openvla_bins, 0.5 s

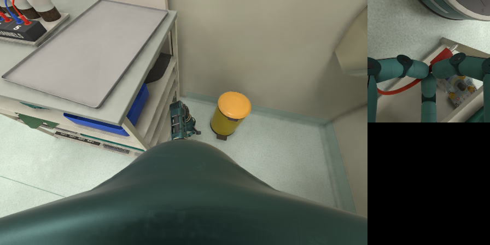R 3 93 865, -14 73 67, -96 5 -26, 5, tips 0 -9 137, 12 7 134, -9 5 137. Base. Head 0 63. Camera 1220, 0 -45 -89

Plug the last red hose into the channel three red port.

128 112 97 128 128 128 0 128 128 128 128 128 128 128 128 128 128 128 128 128 128
